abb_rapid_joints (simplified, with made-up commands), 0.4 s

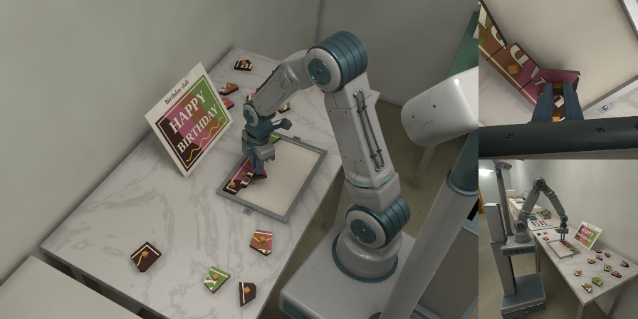R joints 6 22 -5 125 3 32 100, 454 -66 70, 0 0 -100, -92 39 0, 12. Torso joints 541. Base. Camera -106 705 1124, 43 -53 -73, -78 -63 0
MoveAbsJ [5.6,22.4,-4.5,125.3,3.3,32.4,100.0], v10, fine, tool0;
g_MoveTo 12.2;
Set_torso [540.8];
Set_base [0.0,0.0,0.0];

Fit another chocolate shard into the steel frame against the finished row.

MoveAbsJ [3.4,23.6,-5.7,127.9,5.3,28.8,106.3], v60, fine, tool0;
g_MoveTo 11.3;
